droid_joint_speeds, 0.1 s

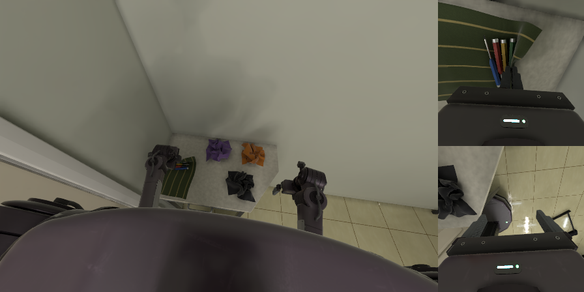R joints -19 -3 10 113 3 -94 -13, 345 -277 905, 0 0 -100, 0 -100 0, 110. L joints -6 -1 15 90 -12 -67 88, 463 305 842, 28 0 -96, 96 1 28, 3. Torso joints 900. Base. Head 9 57. Camera 123 11 1598, 53 8 -84, 15 -99 0

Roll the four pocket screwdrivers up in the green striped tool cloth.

[0.00, 0.00, 0.00, 0.00, 0.00, 0.00, 0.00, 0.00, -0.28, -0.10, 0.08, 0.21, -0.06, 0.31, -0.04, 0.95, 0.000, 0.000, 0.000, 0.00, 0.00, 0.00]
